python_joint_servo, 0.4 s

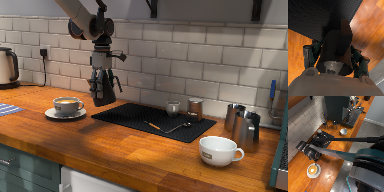R joints -48 58 124 -1 90 82, 557 574 114, 1 -1 -100, -57 -82 1, 87. Torso joints 266. Camera 391 -579 391, 27 93 -24, 96 -27 4
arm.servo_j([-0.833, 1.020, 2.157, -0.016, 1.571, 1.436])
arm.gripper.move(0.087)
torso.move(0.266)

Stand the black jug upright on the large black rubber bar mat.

arm.servo_j([-0.706, 1.177, 2.056, 0.257, 1.642, 1.316])
arm.gripper.move(0.078)
